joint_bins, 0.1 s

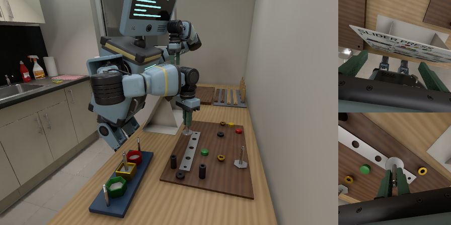R joints 121 63 -95 116 -87 89 4, 443 -307 118, 1 1 -100, -75 66 0, 11. L joints 134 25 -67 123 123 -104 106, 289 76 312, 0 0 -100, 0 -100 0, 110. Torso joints 434. Base. Camera 583 -1018 478, -28 88 -39, 96 29 -3

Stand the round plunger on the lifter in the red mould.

128 143 129 137 128 130 122 17 128 128 128 128 128 128 128 255 128 128 128 128
